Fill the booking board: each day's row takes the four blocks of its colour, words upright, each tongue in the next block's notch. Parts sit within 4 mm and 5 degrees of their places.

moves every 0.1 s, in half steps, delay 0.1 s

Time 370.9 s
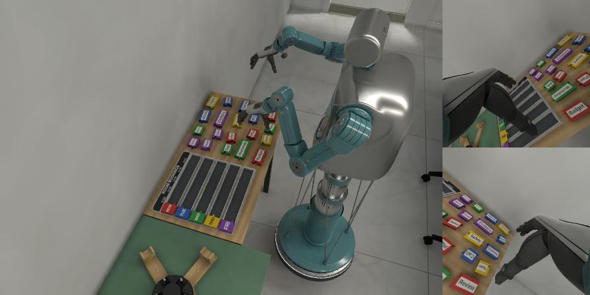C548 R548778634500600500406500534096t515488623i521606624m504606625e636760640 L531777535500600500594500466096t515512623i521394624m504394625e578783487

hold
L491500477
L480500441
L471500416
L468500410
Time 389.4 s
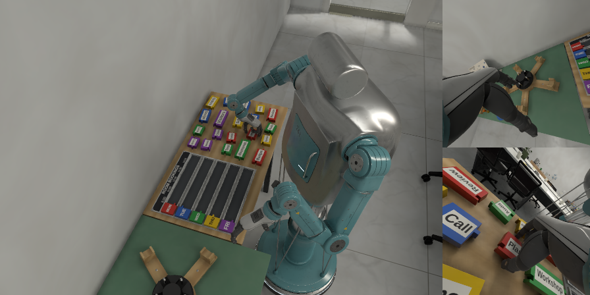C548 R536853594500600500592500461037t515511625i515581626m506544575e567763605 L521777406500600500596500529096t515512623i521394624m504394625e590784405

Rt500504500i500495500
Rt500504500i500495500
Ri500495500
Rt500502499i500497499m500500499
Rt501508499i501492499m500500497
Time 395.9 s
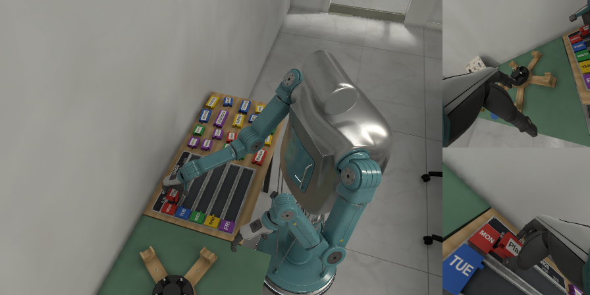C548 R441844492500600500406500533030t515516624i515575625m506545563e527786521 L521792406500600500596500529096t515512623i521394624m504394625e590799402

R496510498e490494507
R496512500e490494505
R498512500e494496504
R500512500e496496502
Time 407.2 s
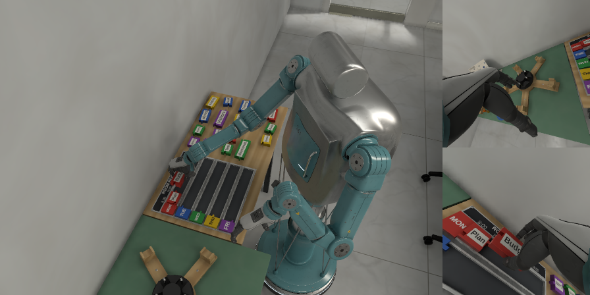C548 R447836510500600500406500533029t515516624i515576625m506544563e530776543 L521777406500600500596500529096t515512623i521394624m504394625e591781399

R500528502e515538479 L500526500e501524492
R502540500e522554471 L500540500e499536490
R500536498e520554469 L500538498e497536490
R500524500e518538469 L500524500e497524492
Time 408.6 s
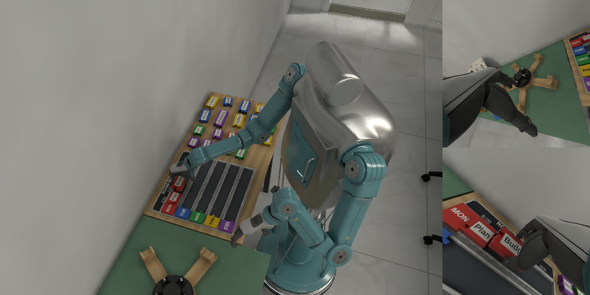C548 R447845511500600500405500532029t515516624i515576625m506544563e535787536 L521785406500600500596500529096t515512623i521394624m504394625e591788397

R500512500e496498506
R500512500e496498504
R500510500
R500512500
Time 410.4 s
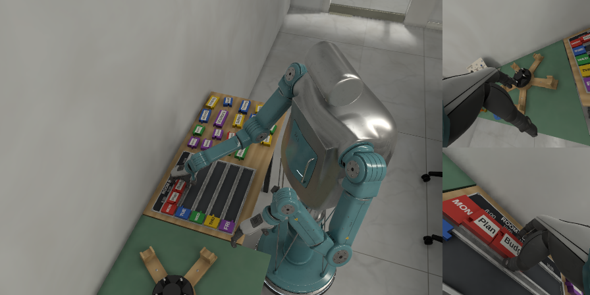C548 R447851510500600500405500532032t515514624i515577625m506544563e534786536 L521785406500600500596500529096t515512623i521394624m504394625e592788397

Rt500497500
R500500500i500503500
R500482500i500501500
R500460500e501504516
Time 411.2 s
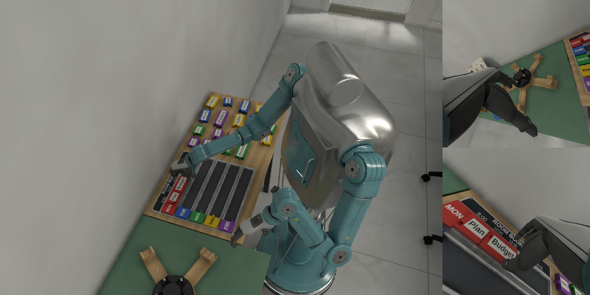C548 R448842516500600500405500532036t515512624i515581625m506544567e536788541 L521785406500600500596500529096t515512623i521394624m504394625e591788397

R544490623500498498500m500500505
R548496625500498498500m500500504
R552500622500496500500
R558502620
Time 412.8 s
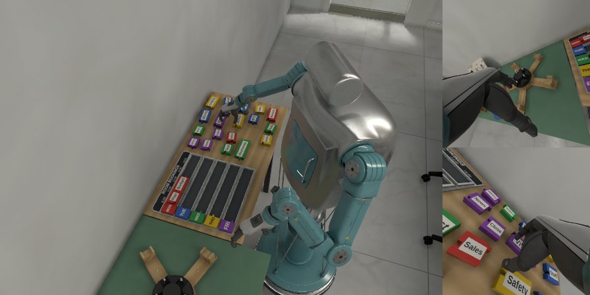C548 R508842611499600500403500525036t515512624i515581625m506544574e598764605 L521785406500600500596500529096t515512623i521394624m504394625e592788397

R559528556
R540522537
R521512519500500500500
hold
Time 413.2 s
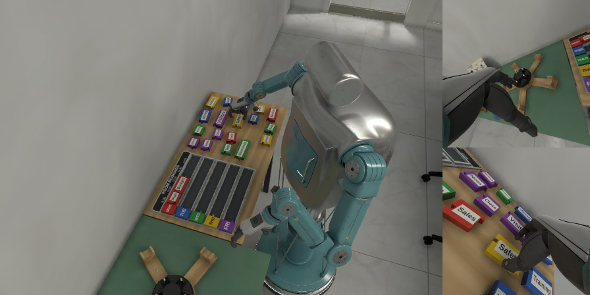C548 R517847619500600500403500524036t515512624i515581625m506544574e601759607 L521785406500600500596500529096t515512623i521394624m504394625e592788397

R502502500
hold
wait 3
R500500498
hold
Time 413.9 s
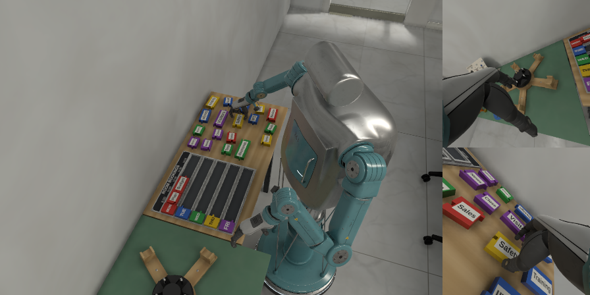C548 R518847620500600500403500524036t515512624i515581625m506544574e601758607 L521785406500600500596500529096t515512623i521394624m504394625e591788397

hold
hold
R500508500
R500516500
R500520500
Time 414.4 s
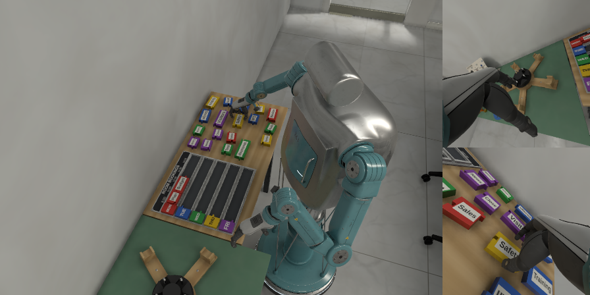C548 R518848619500600500403500524036t515512624i515581625m506544574e601759607 L521785406500600500596500529096t515512623i521394624m504394625e591788397

R500520500
R500518500
R500516500
R500510500
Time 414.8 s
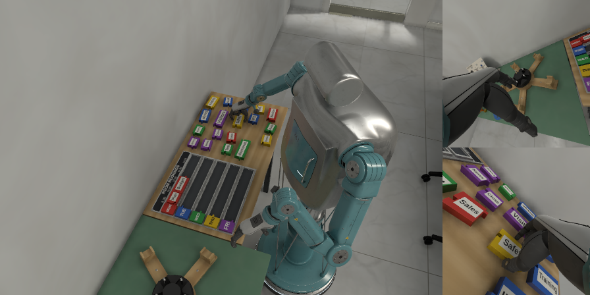C548 R518852619500600500403500524036t515512624i515581625m506544574e599762606 L521785406500600500596500529096t515512623i521394624m504394625e591788397

hold
hold
Rt500503500i500497500
Rt500505500i500495500
Rt500505500i500495500
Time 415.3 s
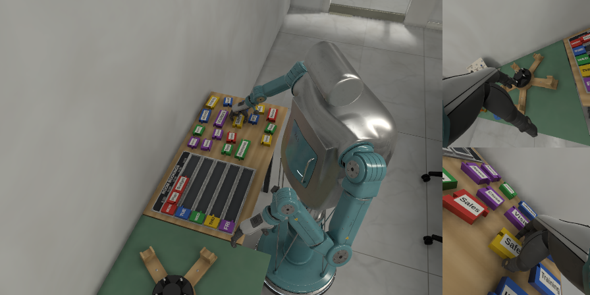C548 R518853619500600500403500524034t515513624i515580625m506544574e599762606 L521785406500600500596500529096t515512623i521394624m504394625e591788397

Rt500504500i500495500
Rt500502500i501497500
Rt500508499i501491499m500500498
Rt501514498i502486498m500500497
Rt501515498i501486498m500500497
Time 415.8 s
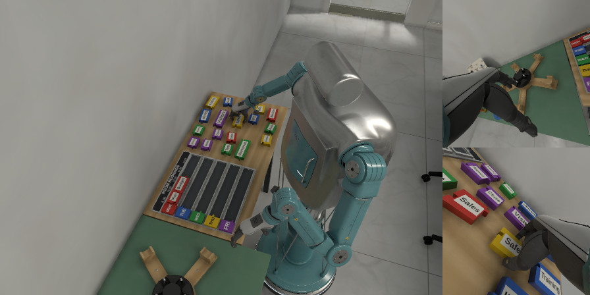C548 R518853619500600500403500524030t515515624i515577625m506544574e599762606 L521785406500600500596500529096t515512623i521394624m504394625e591788397

R500496500t501516497i501484497m500500497
R500476500m500500497
R498456498m500500497
R485452491t501516498m500500497
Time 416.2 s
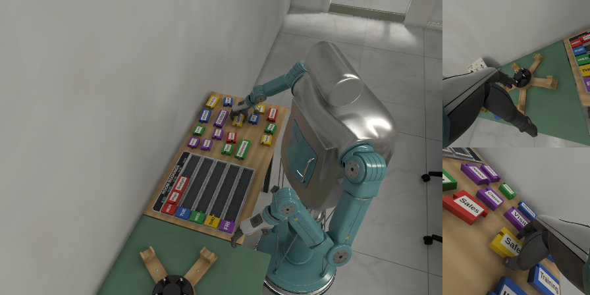C548 R518851619500600500403500524029t515516624i514576625m506544570e600761606 L521785406500600500596500529096t515512623i521394624m504394625e591788397

R467456478
R437466454m500500497e474522496
R412476430500502500500e451546489
R401486415m500500497e435564478
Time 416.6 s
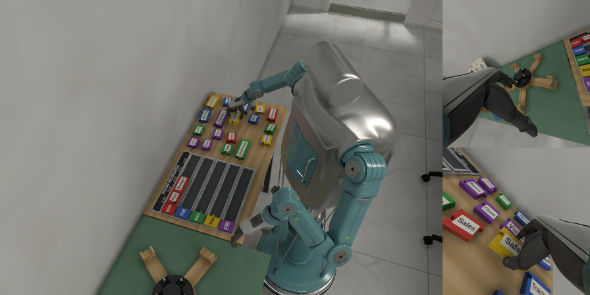C548 R511842614500600500403500524029t515516624i514576625m506544567e599761607 L521785406500600500596500529096t515512623i521394624m504394625e592788397

R404494408500502500500e428570469
R410500400498502500500
R417500394500502500500m500501498
R427500389500502500500
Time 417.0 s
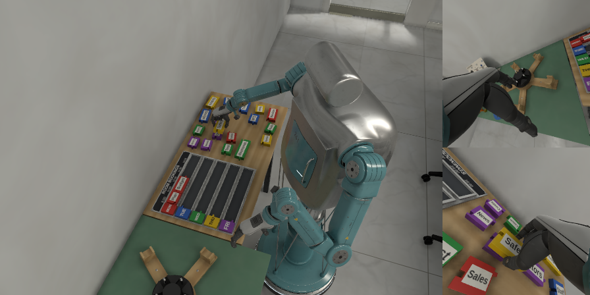C548 R489841593500600500403500526029t515516624i514576625m506544564e580778598 L521785406500600500596500529096t515512623i521394624m504394625e591789397

R435498384
R448498376500502500500
R458500373500504502500
R470500370
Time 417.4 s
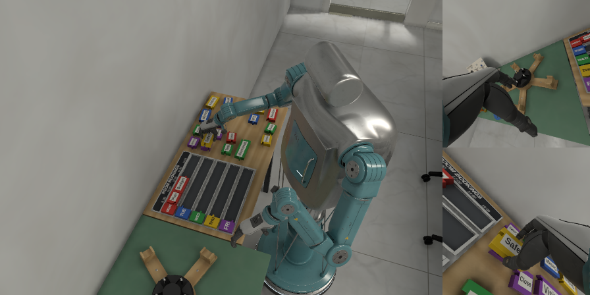C548 R476841568501600501404500528029t515516624i514576625m506545562e567789583 L521785406500600500596500529096t515512623i521394624m504394625e591789397

R480500368498502500500
R493500367
R503500366500502500500
R513500367e483516417
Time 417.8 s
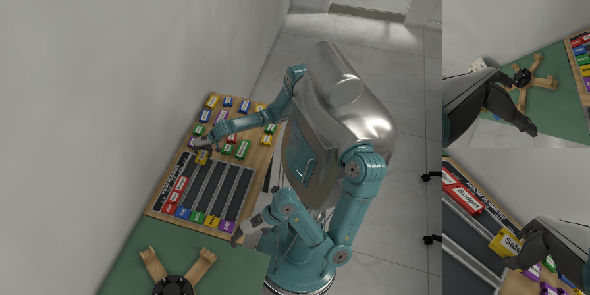C548 R472841540500600500404500529029t515516624i514576625m506545562e561796564 L521785406500600500596500529096t515512623i521394624m504394625e591789397

R521500367e474504440
R528500370498502500500e462496463
R536500374e452492469 L500500500
R542502374500502500500e450490463
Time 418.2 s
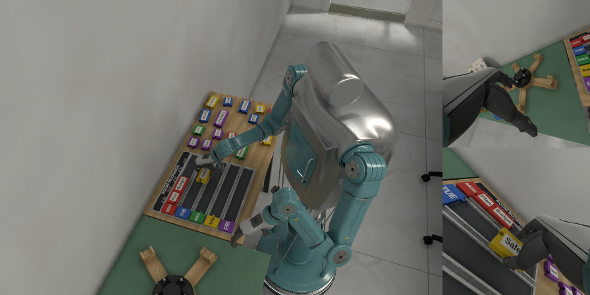C548 R476841515500600500405500531029t515516624i514576625m506545562e556796555 L521785406500600500596500529096t515512623i521394624m504394625e591788397

R548506379500502500500e468492442
R547510389e493498427
R546514401e507500426
R535514428
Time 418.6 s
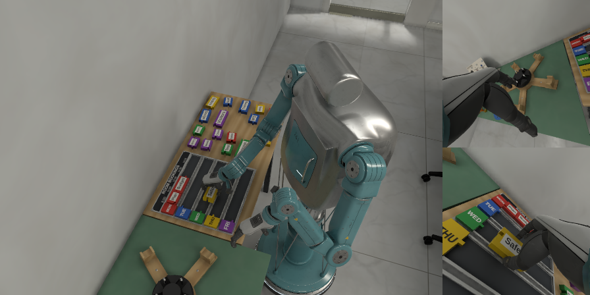C548 R486842488500600500405500532029t515516624i514576625m506545562e550795540 L521785405500600500596500529096t515512623i521394624m504394625e591788397

R523508455
R511504479t500516497i503484497
hold
hold
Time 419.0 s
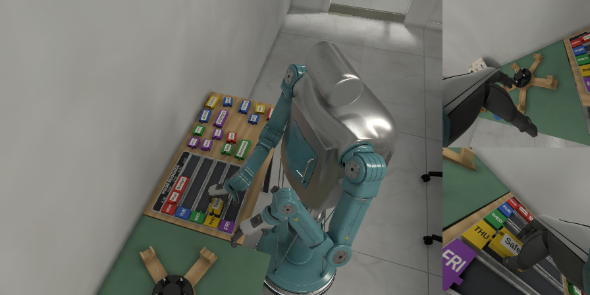C548 R491844479500600500405500532029t515516624i515576625m506545562e551795535 L521785406500600500596500529096t515512623i521394624m504394625e591788397

hold
hold
R500500500500502500500
R500500502
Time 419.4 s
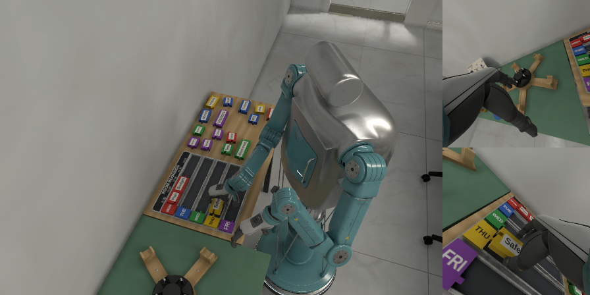C548 R491844479500600500405500532029t514517624i516576625m506545562e551795535 L521785406500600500596500529096t515512623i521394624m504394625e591788397

hold
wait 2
R500502500
R500508500500502500500
R500512500
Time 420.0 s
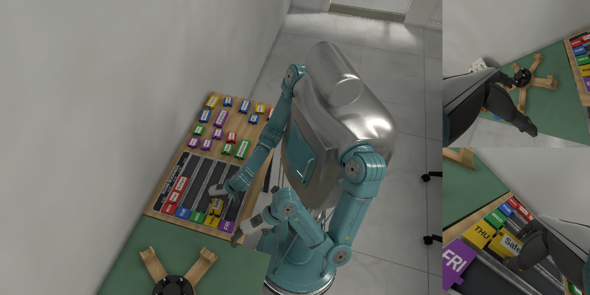C548 R491844479500600500406500533029t514517624i516576625m506545562e551795535 L521785406500600500596500529096t515512623i521394624m504394625e591788397

R500512498500504498500t502516497
R500510498
R500510498498502500500
R500512500
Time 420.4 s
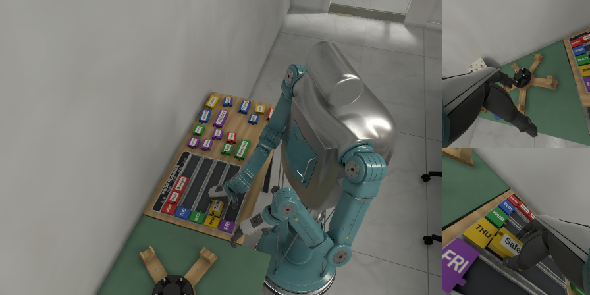C548 R491847479501600500406501535029t515517624i516576625m506545562e552794534 L521785405500600500596500529096t515512623i521394624m504394625e591788397

R500512502
R500510500
R500508500
R498506498
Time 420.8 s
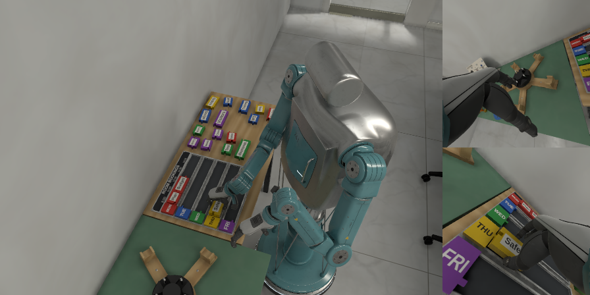C548 R491849479501600499406501535029t515517624i516576625m506545562e552794534 L521785406500600500596500529096t515512623i521394624m504394625e591788397

R498506498
R500510498
R500510500
R500506500t503516497i501485497
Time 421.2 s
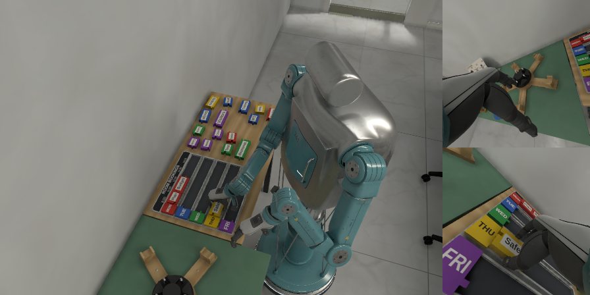C548 R491851479500600499406501535029t515517624i516576625m506545562e552794533 L521785406500600500596500529096t515512623i521394624m504394625e591788397

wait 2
Rt501510499i500490499
Rt500502500i500498500
Rt500499500i500501500
Rt500499500i500501500
